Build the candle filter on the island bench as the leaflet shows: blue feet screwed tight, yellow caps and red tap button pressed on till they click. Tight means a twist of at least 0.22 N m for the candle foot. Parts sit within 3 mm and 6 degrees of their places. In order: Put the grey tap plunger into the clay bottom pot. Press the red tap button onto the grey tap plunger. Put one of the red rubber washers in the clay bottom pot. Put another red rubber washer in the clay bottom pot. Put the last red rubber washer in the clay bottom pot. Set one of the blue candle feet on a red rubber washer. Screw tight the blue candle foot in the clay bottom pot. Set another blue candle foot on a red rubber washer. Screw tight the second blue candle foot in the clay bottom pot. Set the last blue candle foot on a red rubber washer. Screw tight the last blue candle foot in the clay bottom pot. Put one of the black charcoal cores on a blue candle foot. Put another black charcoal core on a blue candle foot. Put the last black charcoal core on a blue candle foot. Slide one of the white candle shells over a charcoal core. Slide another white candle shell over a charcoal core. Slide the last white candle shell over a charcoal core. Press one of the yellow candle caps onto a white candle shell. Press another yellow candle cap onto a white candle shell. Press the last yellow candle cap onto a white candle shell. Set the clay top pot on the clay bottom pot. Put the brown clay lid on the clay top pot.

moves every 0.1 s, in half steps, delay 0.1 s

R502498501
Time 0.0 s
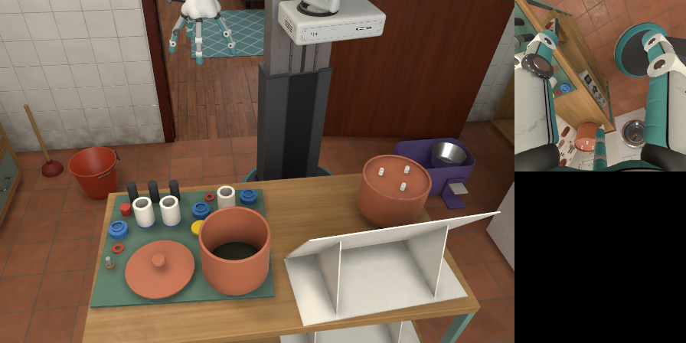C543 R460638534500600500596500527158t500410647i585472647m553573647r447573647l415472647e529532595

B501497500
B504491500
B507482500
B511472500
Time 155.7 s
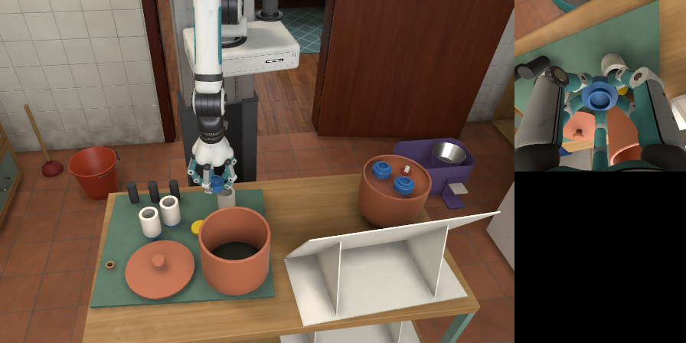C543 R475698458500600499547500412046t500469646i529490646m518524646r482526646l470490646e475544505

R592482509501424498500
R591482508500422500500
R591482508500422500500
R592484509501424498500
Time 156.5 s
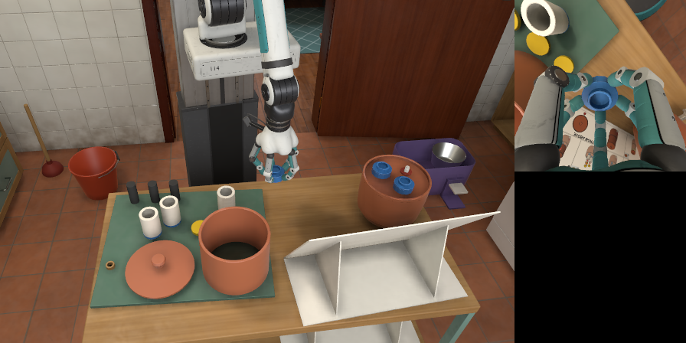C543 R515691460500600500600500507046t500469646i529490646m518524646r482525646l470490646e494543511

R591482508501424498500
R591482508498424499500
R589482509498424499500
R589482509501424498500
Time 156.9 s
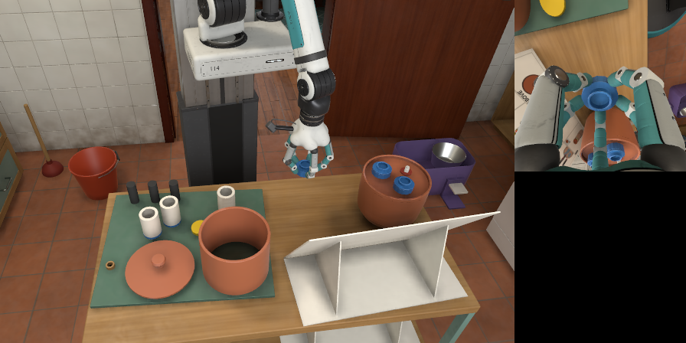C543 R538687462499600499575501566046t500469646i529490646m518524646r482525646l470490646e502544514

R591482508501424498500
R591482508501424498500
R591482508501424498500
R591482508500424497500
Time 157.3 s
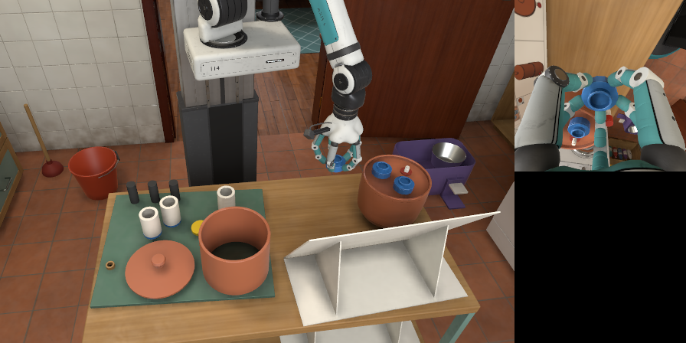C543 R556684463499600500535500594046t500469646i529490646m518524646r482526646l470490646e510547515

R591482508500424497500
R589482509500424500500
R589482509500424500500
R591480508500424497500
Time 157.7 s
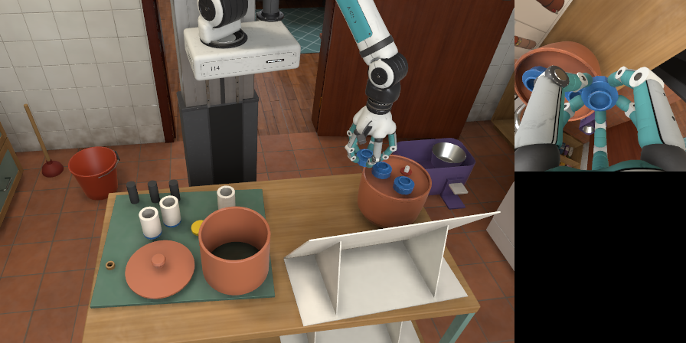C543 R578680465499600500471500596046t500469646i529490646m518524646r482526646l470490646e519552516

R591484508500428497500m490489494r507488495
R591494508501446498500
R587510510500466500500
R561536507498484499500
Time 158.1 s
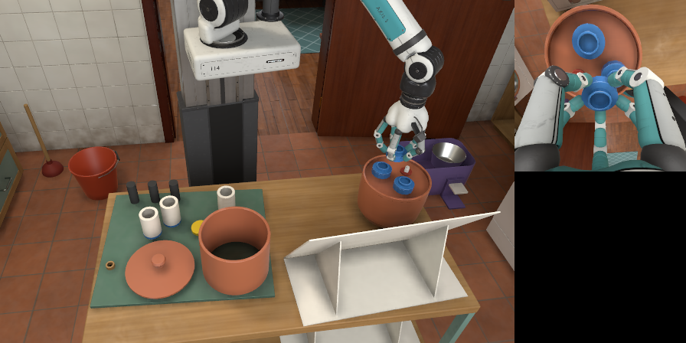C543 R596679466499600501437499578046t500469646i529491646m518525646r482525646l470490646e529561516

R529552505
R506536502
hold
hold
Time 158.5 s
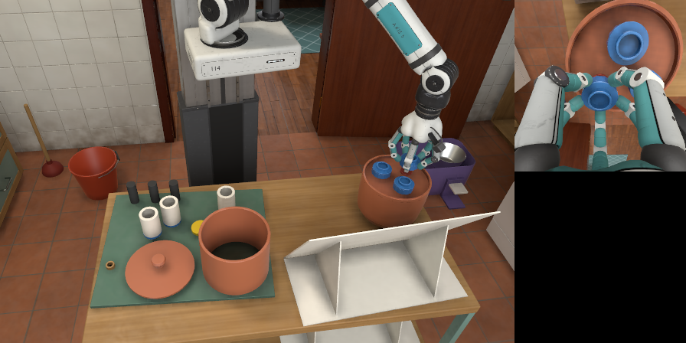C543 R603687467500600500434500575046t500469646i529491646m518525646r482525646l470490646e533566515

hold
hold
hold
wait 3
R496506502
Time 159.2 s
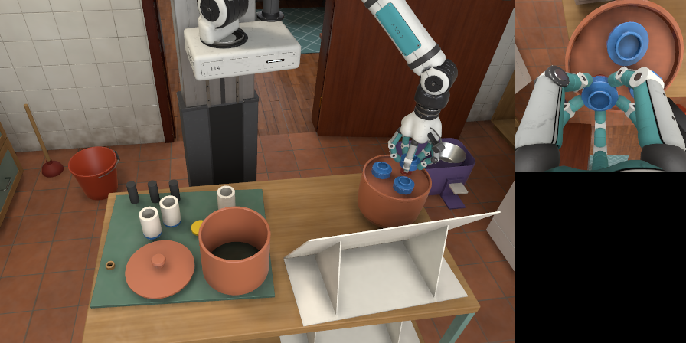C543 R602687467500600500434500575046t500469646i529491646m518525646r482525646l470490646e533566515

R496516502
R498520503
R498518503
R498510503t500510496i487503495m491488494
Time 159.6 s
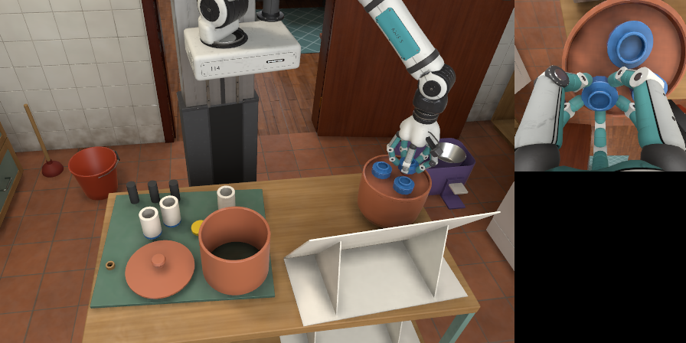C543 R602691467500600500434500575046t500469646i529491646m517525646r481526646l470490646e534568514

hold
hold
R497500500503544500500i488503496m492489495l513505495
R497500500503588500500t500509497i489502496r507489495l512505495
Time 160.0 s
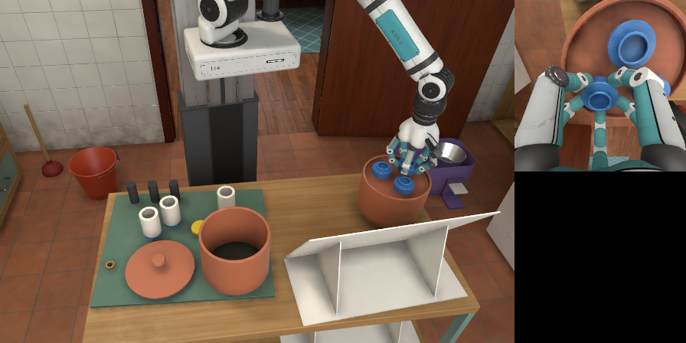C543 R602691467500600500443500582046t500469646i529490646m518525646r481526646l470490646e534568514

R497500500500604500500t500508497m492490495
R496500502500606500500r507489495l512504496
R497500500500606500500i490503497
R497500500500606500500
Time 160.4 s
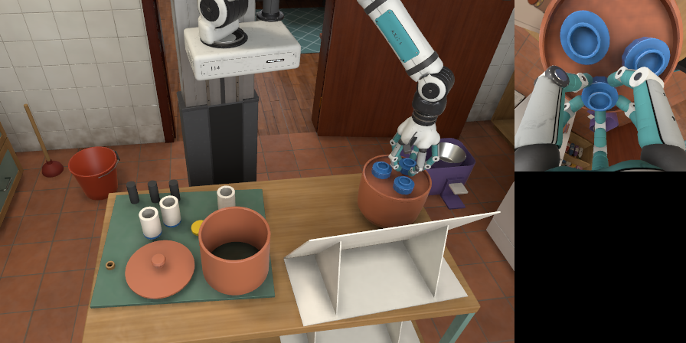C543 R602692467500600500527500596046t500470646i529490646m518525646r481526646l470490646e534568514

R497500500500606500500
R497500500500608500500
R497500500500608500500
R497500500500606500500
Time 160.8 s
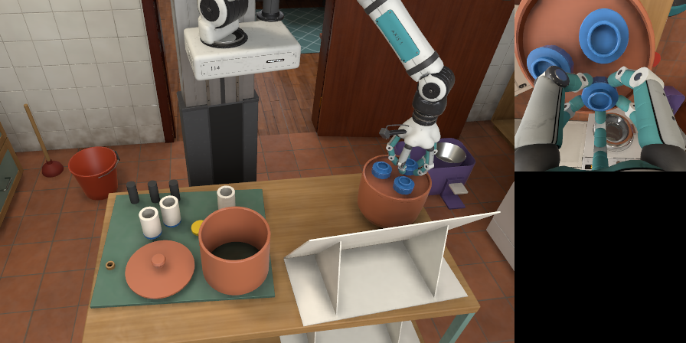C543 R602692467500600500582500557046t500470646i529490646m518525646r482526646l470490646e534568514

R497500500501606498500
R496500499500606500500
R496500499500606500500
R496500499500606500500
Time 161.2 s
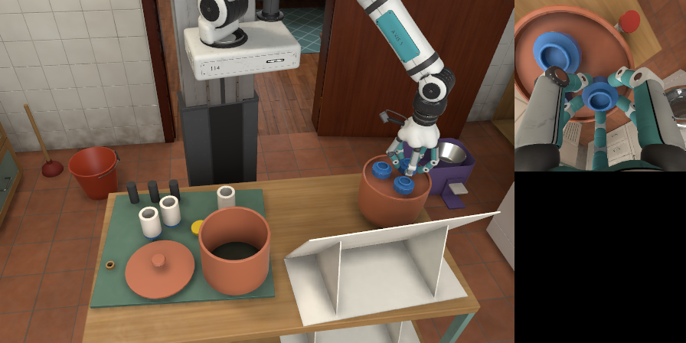C543 R602692467500600501599500483046t500470646i529490646m518525646r482526646l470490646e534569514

R496500499498608499500
R496500499498608499500
R496500499500606500500
R496500499500606500500
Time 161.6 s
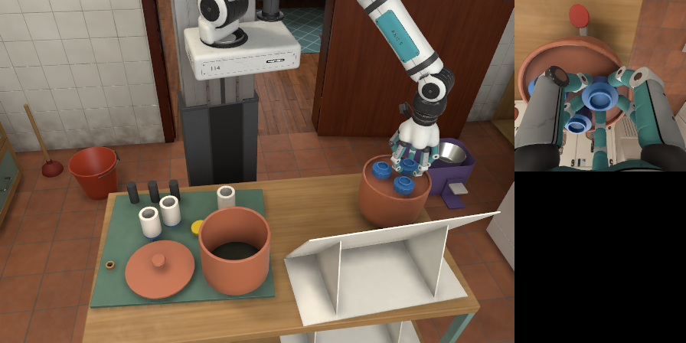C543 R603692467500600501549500413046t500469646i530490646m519525646r482526646l470490646e534568514

R496500499499606502500
R496500499499606502500
R494500501500608500500m491491495r506490495
R494500501500608500500
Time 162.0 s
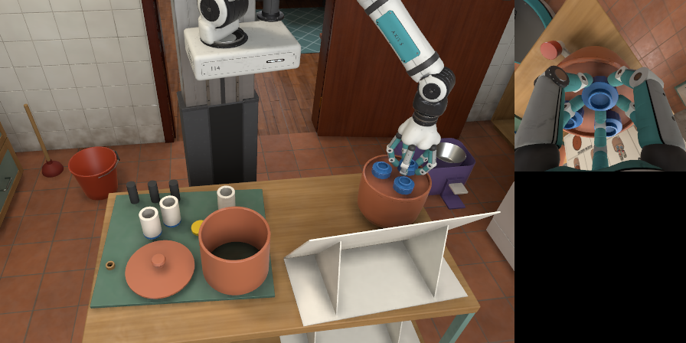C543 R603692467500600501473501404046t500469646i530490646m518525646r482526646l470490646e534569514

R494500501500606500500
R494500501499606502500
R494500501499606502500
R494500501499606502500
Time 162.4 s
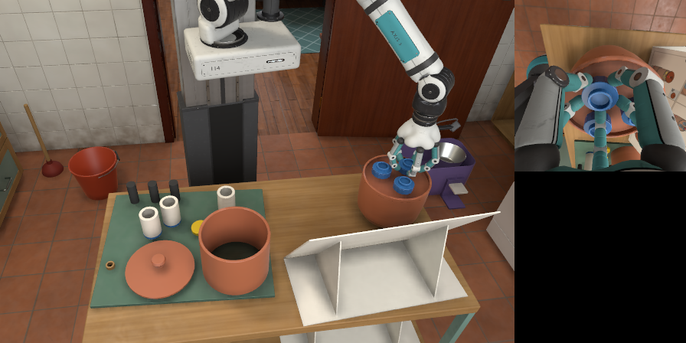C543 R603692467500600500413500451046t500469646i529490646m518524646r482525646l470490646e534568514

R494498501500606500500
R496500502500606500500
R496500502502606501500
R496498502502580501500
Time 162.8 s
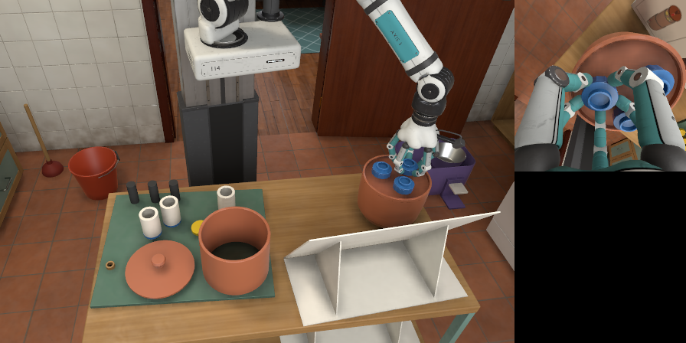C543 R602692467501600500401501517046t500469646i529490646m518525646r482526646l470490646e534568514

R496498502500538500500
hold
hold
R496500502502504501500t500505498i493503498m494494497r504493497l508503497
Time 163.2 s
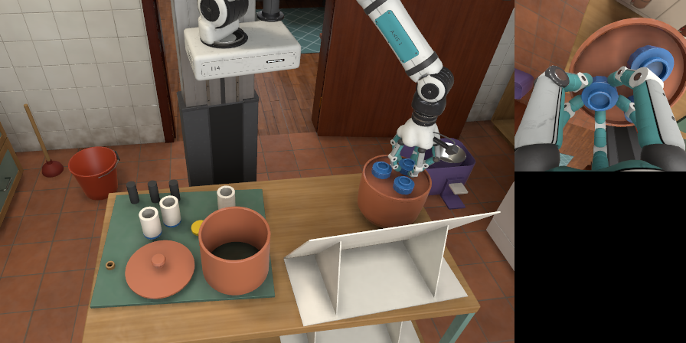C543 R602692467501600500406501534046t500469646i529490646m518525646r481526646l470490646e534568514

R496500502502508501500t500502499i498501499m498498499r501498499l502501499
R496498502500510500500t500499500i501500500m500501500r500501500l499500500
R496500502500508500500
R497500500500506500500t500499500i501500500m501501500r500501500
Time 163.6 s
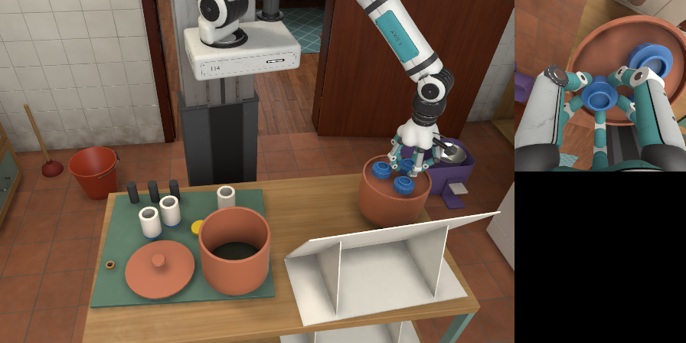C543 R602692467500600500408500539049t500467646i531490646m519526646r481527646l468489647e534568514

R497498500500498500500i501500500r499501500l499500500
R497498500500460500500t500497500i503499500m502502500r498502500l498499500
R496496502500418500500i502499500l498499500
R498496503500400500500t500499500r499501500l498499500
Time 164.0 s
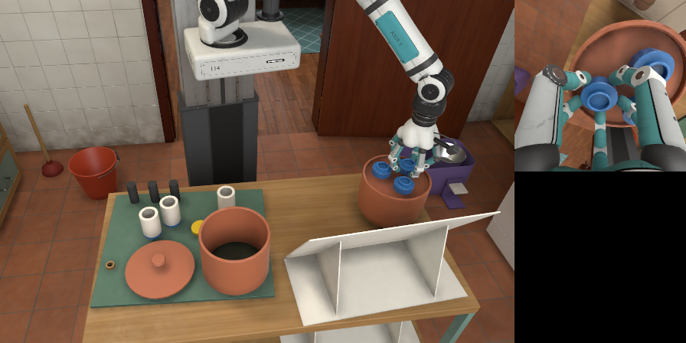C543 R602692467500600500401500511053t500465646i533489646m520527646r479528646l467489647e534569514

R499496502500396500500t500499500i501500500m501502500l499500500
R499498502500396500500i501500500
R497498500500396500500
R497498500500396500500i501500500r500501500
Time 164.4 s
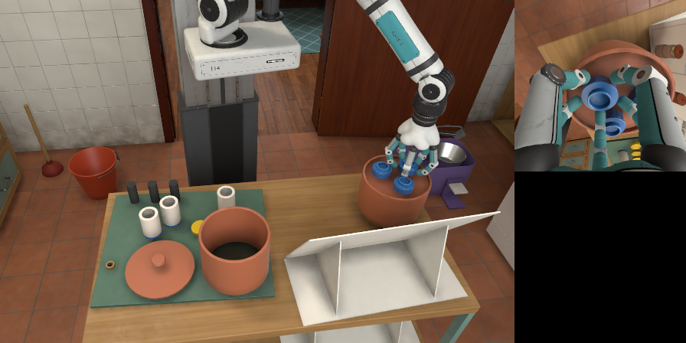C543 R602692467500600500427500431055t500464646i534489646m520529646r479528646l466488647e534569514

R497498500501396498500
R496498502501396498500
R496496502500396500500
R499496502498396499500r499500500
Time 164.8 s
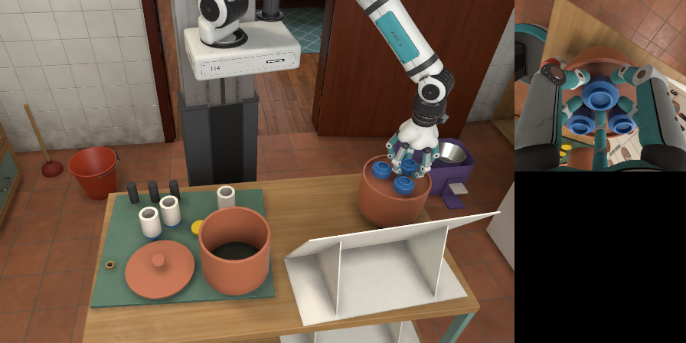C543 R602692467500600500496500400056t500464646i534489646m521529646r479529646l466488647e534569514

R499496502500396500500
R499498502500396500500
R497498500500396500500
R496498502500396500500
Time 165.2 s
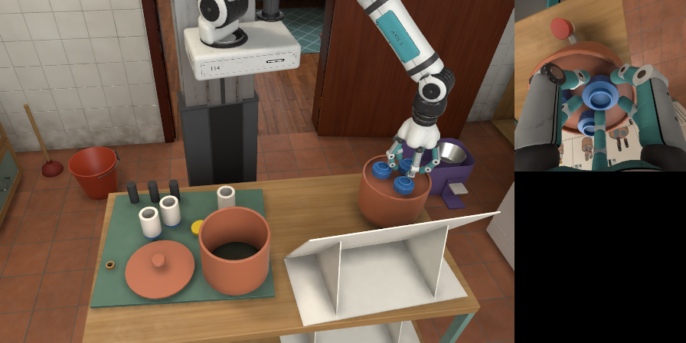C543 R602692467500600500560500420056t500464646i534489646m521529646r478529646l466488647e534569514

R496496502501396498500
R498498503501396498500
R497498500500396500500
R499498502500396500500
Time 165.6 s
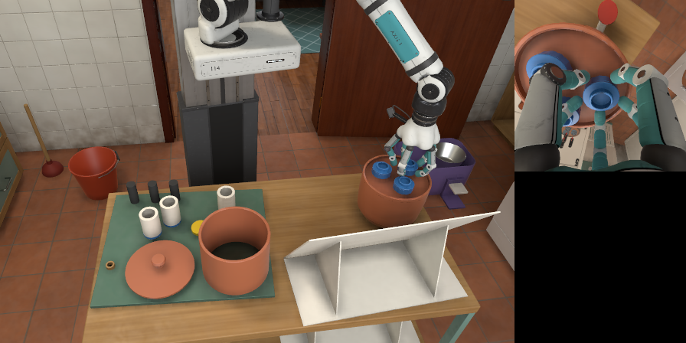C543 R602692467500600500600500494056t500464646i534489646m521529646r478529646l467488646e534569514

R499496502500396500500
R497498500498396499500
R496498502498396499500
R496496502500398500500
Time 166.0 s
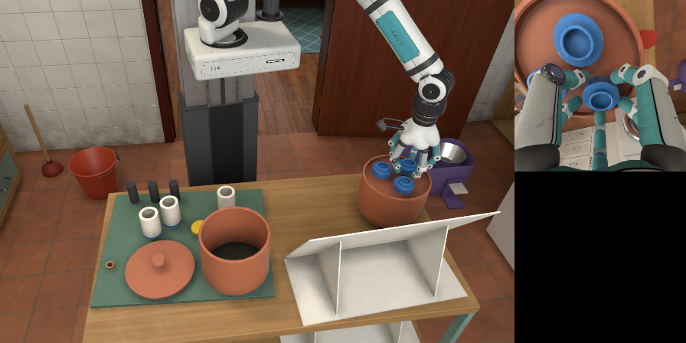C543 R602692467500600500582500558056t500464646i534489646m521529646r478529646l466489647e534568514

R499496502500398500500
R499498502500398500500
R496498502500430500500
R496498502500472500500
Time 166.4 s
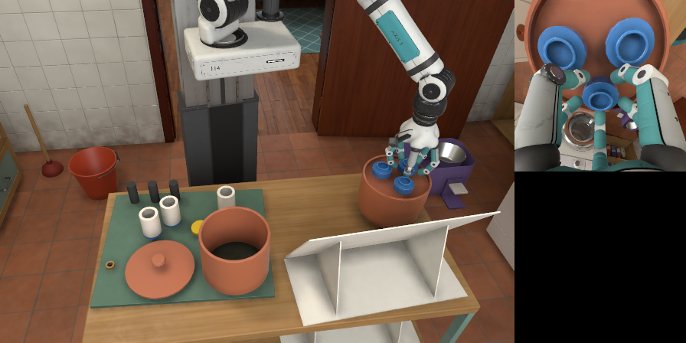C543 R602692467500600500526500597056t500464646i534489646m521529646r478529646l466489647e534569514

hold
hold
R497498500500496500500t500502500i498500500m499498500r501499500l503501500
R497498500500490500500t500504500i496501500m498497500r503497500l505502500
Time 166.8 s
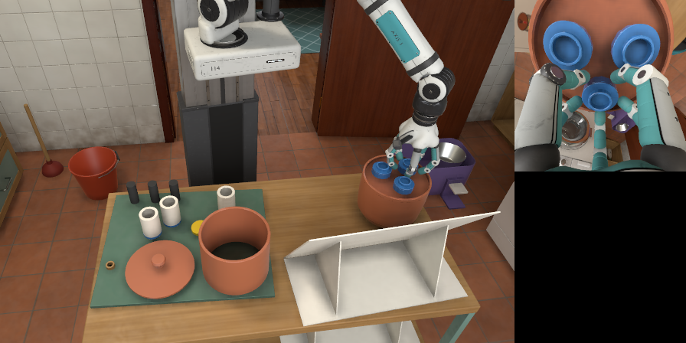C543 R602692467499600500523500597054t500465646i533489646m520528646r479529646l467489647e534569514

R499498502498490499500t500504500m498497500
R498496503500492497500t500504500i496501500m498497500r503497500l505502500
R496496502501494498500t500504500i496501500m500501500r499501500l499500500
R496498502500502500500t500501500i499500500m499499500r501499500l502501499
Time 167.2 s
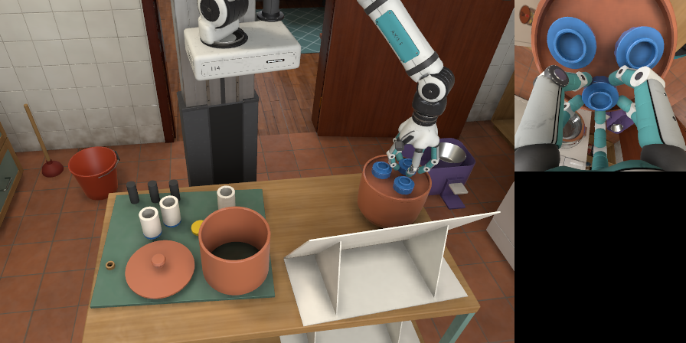C543 R602692467500600500518500598050t500468647i530490647m519527647r480527647l469490647e534568514

R496498502500540500500t500503499i495502498m497494498r504495498l508503497
R498498503500582500500t500506497i491503496m493490496r508490496l513504495
R497498500500602500500t500508496i489504495m492490495r508489495l515504494
R497496500500604500500
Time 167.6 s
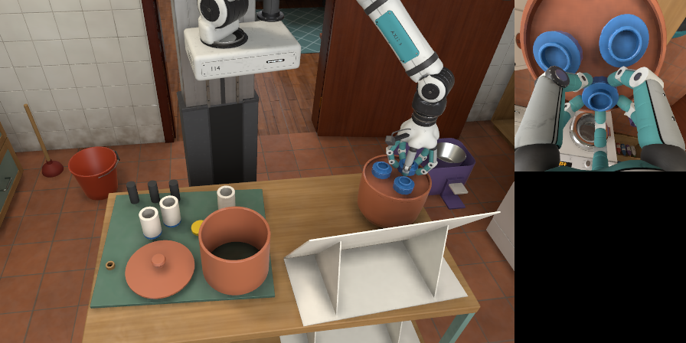C543 R602692467500600500562500578047t500469646i529490646m519526646r482526646l470491647e534568514

R497496500500604500500r506490496
R497496500500604500500l513503495
R497496500500604500500i490504496
R497496500500604500500
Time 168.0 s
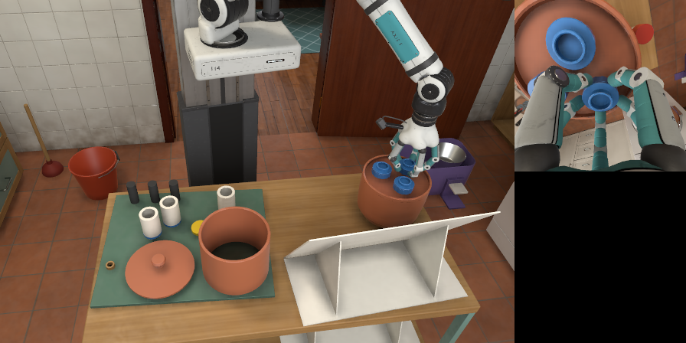C543 R602692467500600500600500503047t500469646i529490646m519526646r482526646l470490646e534568514

R497496500500604500500
R497496500500604500500
R497496500500604500500
R497496500500604500500
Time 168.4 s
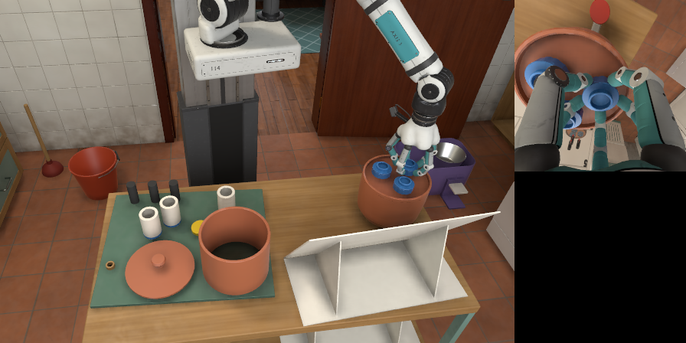C543 R602692467500600500580500440046t500469646i529490646m520525646r482525646l471490646e534568514

R497496500502604501500m491492496r505491496
R497496500502606501500
R496496499500606500500
R496496499500604500500
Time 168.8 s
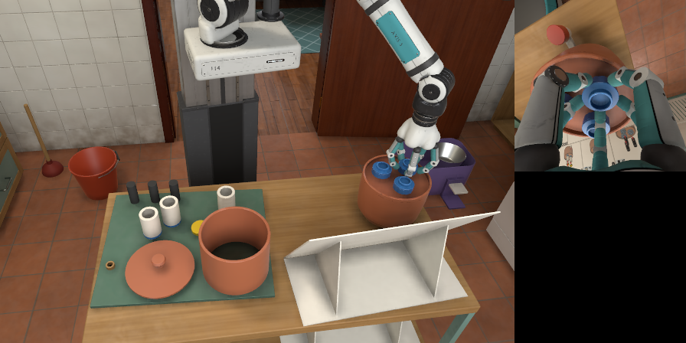C543 R603692467500600500514500401046t500469646i529490646m519525646r482525646l471490646e534569514

R496496499500604500500
R496496499500604500500
R494496501500604500500
R494496501500604500500
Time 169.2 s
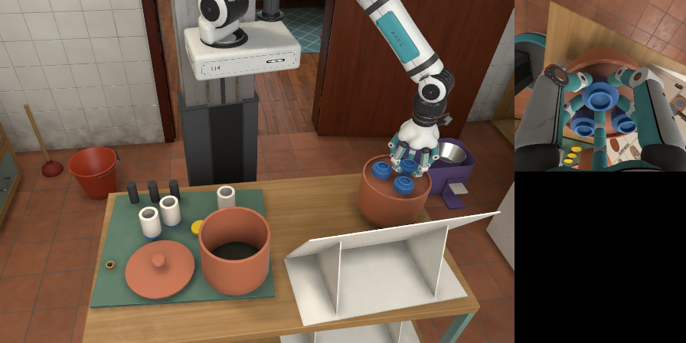C543 R603692467500600500433500425046t500469646i529490646m519525646r481525646l471490646e534569514

R497496500500604500500
R496496502500604500500
R494496501500604500500
R494496501500604500500
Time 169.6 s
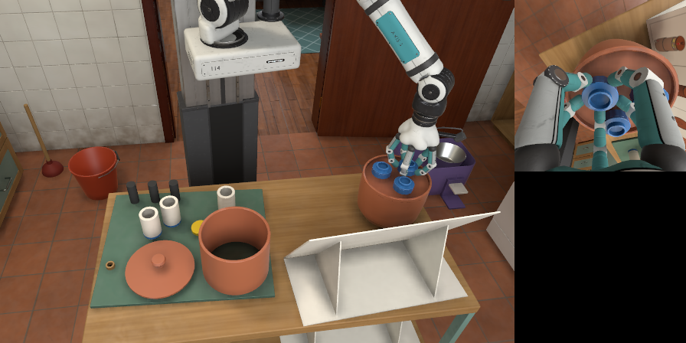C543 R602692467500600500400500493046t500469646i529490646m519525646r481524646l470489647e534569514

R496496502500602500500
R496496502500570500500
R497496500500530500500
hold
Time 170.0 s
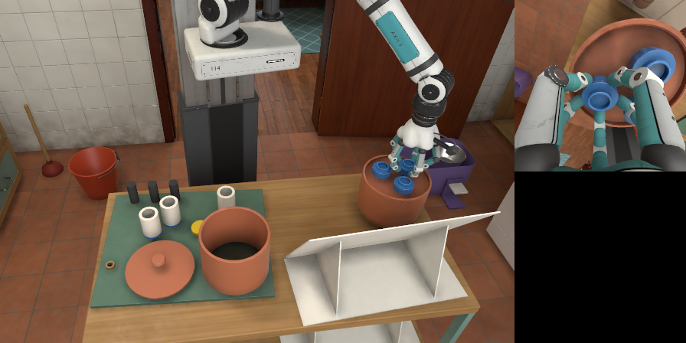C543 R602692467500600501406500534046t500469646i529490646m518525646r481525646l470489647e534569514

hold
R496496502500504500500t500507498i492503497m493494497r506493497l511503496
R496496502500508500500t500503499i496501499m497497499r502497499l505501499
R496496502500508500500t500499500i501500500m501500500r500501500l499500500
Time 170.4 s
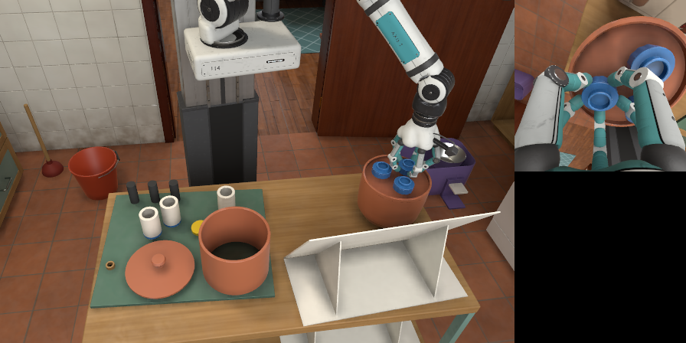C543 R602692467500600501407500537047t500468646i529490646m518525646r481525646l470489647e534569514

R496496502500508500500
R496496502500506500500m500501500r500501500
R497496500498498499500t500500499i501500500m500501500r499501500l500500499
R497496500498460499500t500498500i502500500m501502500r498502500l499499500
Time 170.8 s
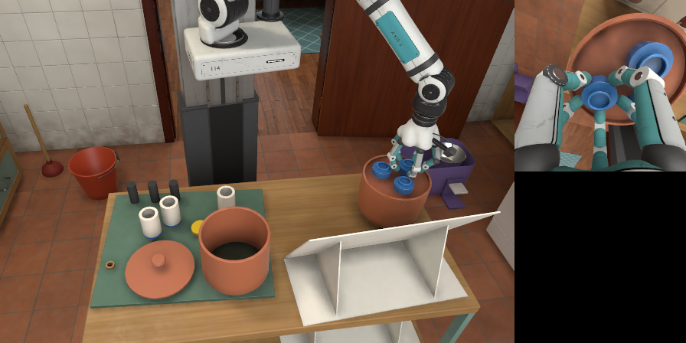C543 R602692467500600500407500536050t500466646i531490646m519527646r480527646l468489647e534569514

R496498502500420500500t500498500m501502500l498499500
R498498503500400500500
R499498502500396500500l499500500
R499496502500396500500i502499500m501501500l499500500
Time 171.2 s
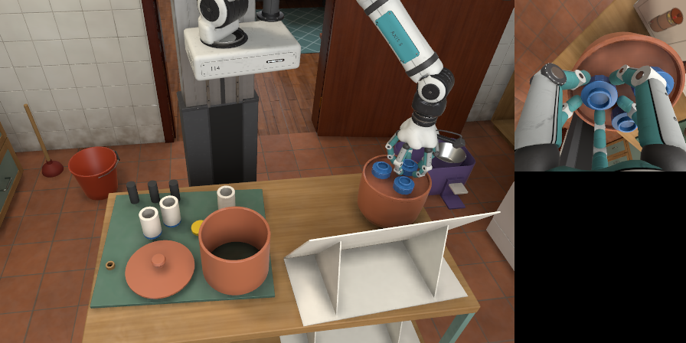C543 R602692467500600500406500465054t500465646i532489646m520528646r478528646l466488647e534569514

R497498500500396500500r500501500
R496498502501396498500t500499500m501501500
R496498502501396498500i501500500
R497496500500396500500
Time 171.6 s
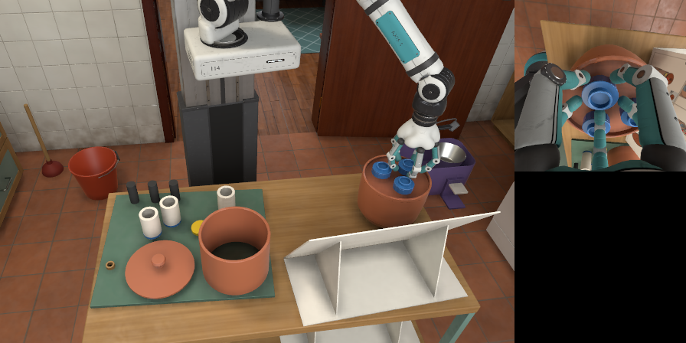C543 R602692467500600500458500409056t500464646i534489646m521529646r479529646l466488647e534569514

R499496502500396500500r500501500
R498498503500396500500
R496498502500396500500
R497496500501396498500
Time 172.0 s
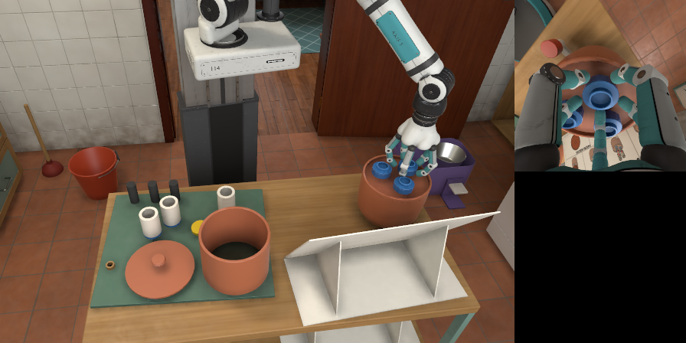C543 R602692467499600500524500403056t500464646i534489646m521529646r479528646l466488647e534569514

R497498500501396498500
R497498500500396500500l499501499
R499498502498396499500
R499496502498398499500l500501500
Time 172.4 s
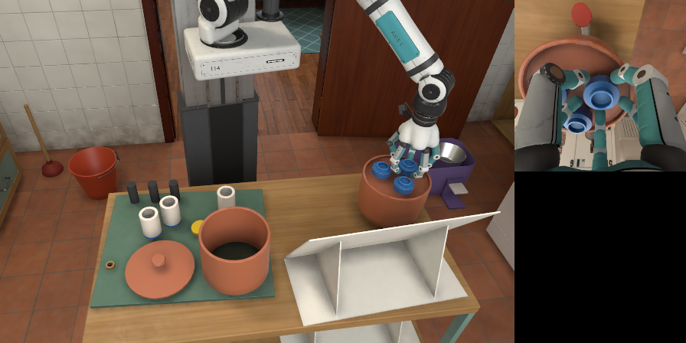C543 R602692467500600500590500456056t500464646i534489646m521529646r479529646l465489646e534569514

R496498502500398500500
R496498502500396500500
R496498502500396500500
R499496502500396500500l498500500
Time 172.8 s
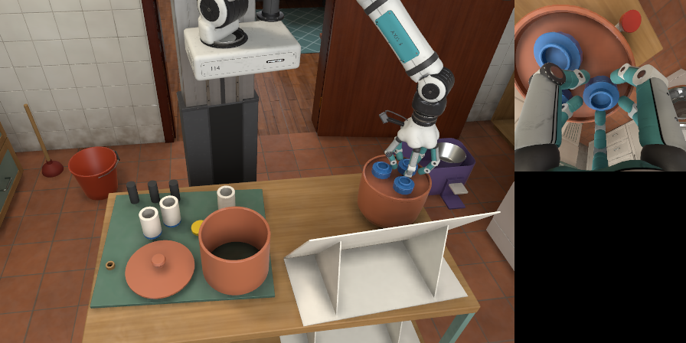C543 R602692467500600500598500521056t500464646i534489646m521529646r479529646l466489647e534568514

R499496502500396500500
R499498502500396500500l499500500
R496498502500396500500
R496498502500398500500
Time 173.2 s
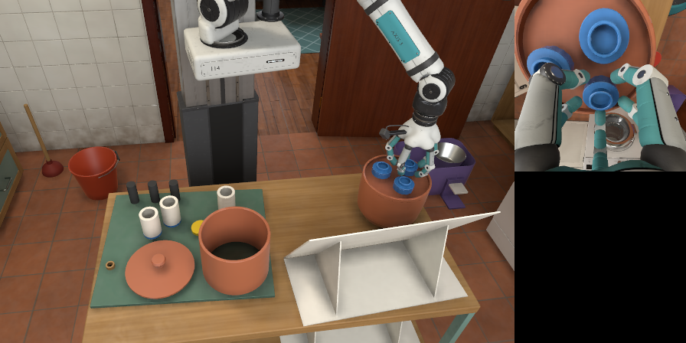C543 R602692467500600500547500588056t500464646i534489646m521529646r479529646l465489647e534569514

R496496502500430500500
hold
hold
R499498502
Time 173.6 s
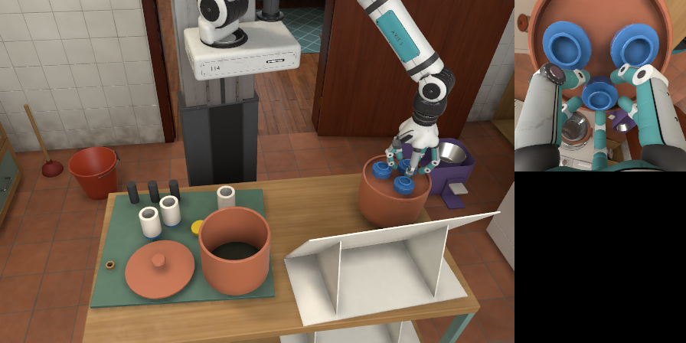C543 R602692467499600500527500596056t500464646i534489646m521529646r479529646l465489647e534568514

R499498502501500498500i499500500m500499500l501500500
R497498500501496498500t500504500i496501500m497497500r502497500l504501500
R497498500498492499500m497496500l505501500
R496498502498490499500t500504500i496501500r502497500l505501500
R498496503500492500500t500504500i496502500m501500500r500501500l505501500
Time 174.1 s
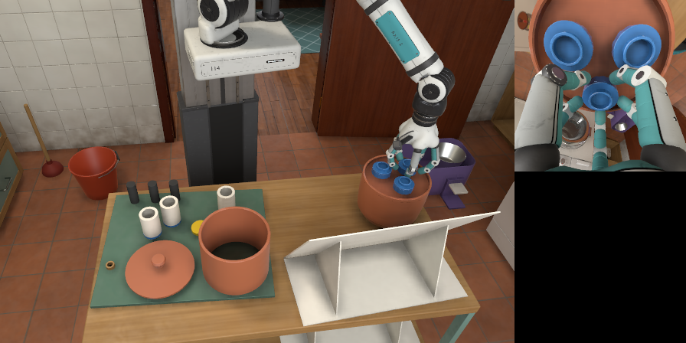C543 R602692467500600500522500598050t500467646i531490646m519527647r480527646l469490647e534568514

R497498500500494500500t500504500i496502500m500501500r500501500l501500500
Rt500501500i499500500m499498499r501499500l502501499
R498498503500530500500t500503498i494501497m495493497r504494498l507503497
R498498503500574500500t500506497i490502495m493490496r508490496l512504495
